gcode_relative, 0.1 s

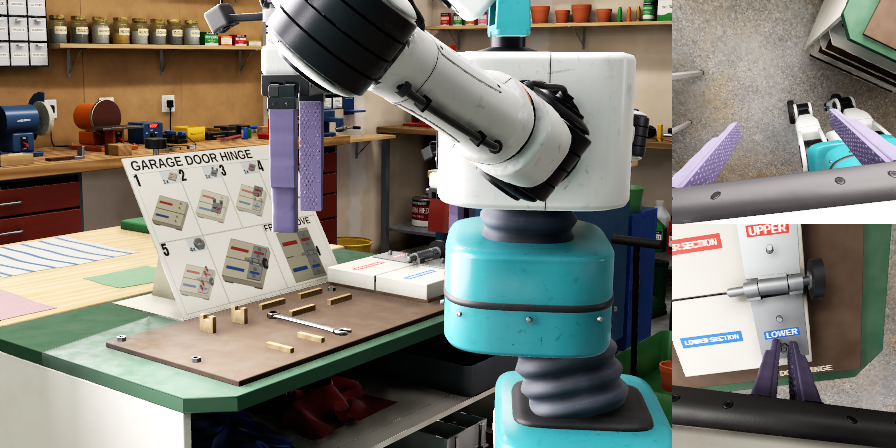R 138 -640 62, 0 -1 -100, -73 -69 1, 12. L 280 220 283, 0 0 -100, 0 -100 0, 128. Base. Camera 85 1201 437, 16 -97 -17, -99 -16 0

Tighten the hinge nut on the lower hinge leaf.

T1 G91 G1 X-0.3 Y0.7 Z-0.2 A0.0 B-0.1 C-12.8 S0.1
